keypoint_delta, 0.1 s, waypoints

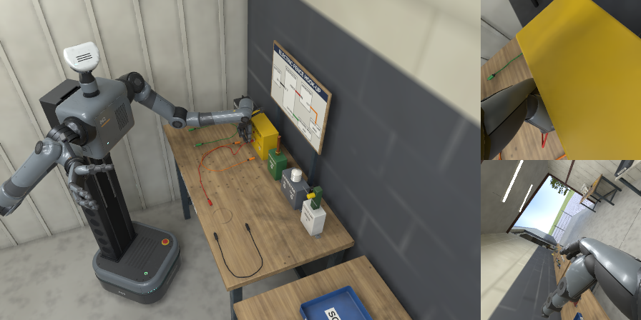R -413 786 761, 95 -14 -29, -26 16 -95, 96, tips 17 -13 122, 29 106 123, 6 107 125, -18 107 121. L 39 1319 1601, 22 87 -45, 39 -50 -77, 3, tips 14 -39 122, 25 -60 125, 6 -58 124, -13 -41 61. Base. Camera 2246, 0 68 74, 100 1 0

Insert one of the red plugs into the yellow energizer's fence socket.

R500500500 L500501500498502502501498495t509456471i498529485m500522486r500500499 B500500500
